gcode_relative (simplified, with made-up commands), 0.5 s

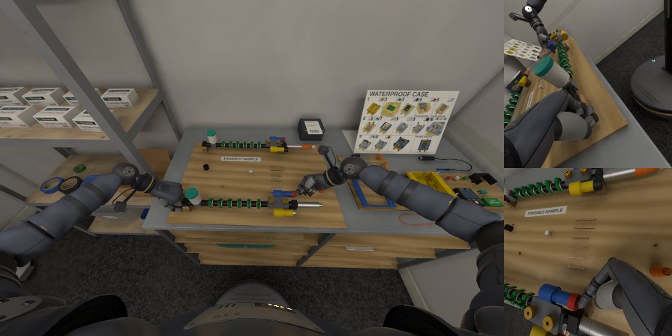R 469 -154 68, -45 71 -54, 77 0 -64, 0, tips 11 62 114, 21 23 110, 6 49 65, -10 43 56, -22 42 51. L 431 304 17, 0 -2 -100, -1 100 -2, 0, tips 35 -65 102, 21 -42 63, 6 -39 62, -10 -37 59, -22 -37 55. Base. Head 2 50. Camera 127 1 631, 64 2 -77, 3 -100 0

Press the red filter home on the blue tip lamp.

T1 M100 (thumb) -7.4 -31.0 20.5
T1 M100 (index) -2.5 27.2 20.4
T1 M100 (middle) -0.4 3.9 -1.0
T1 M100 (ring) 0.1 0.9 -2.4
T1 M100 (little) -0.9 1.9 -3.6
T2 M100 (middle) -0.3 -2.0 1.9
M100 (base) -0.1 0.0 0.0
